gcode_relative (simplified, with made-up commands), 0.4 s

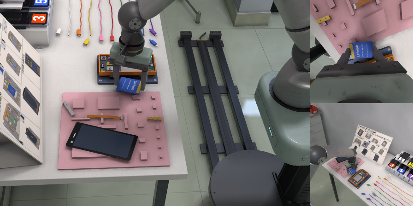R 553 -18 32, 0 7 -100, 95 -31 -2, 68. Camera 645 897 918, -13 -68 -72, -99 10 8

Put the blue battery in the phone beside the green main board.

G91 G1 X-8.2 Y-57.9 Z23.1 A-2.5 B-0.4 C-10.2 S66.1
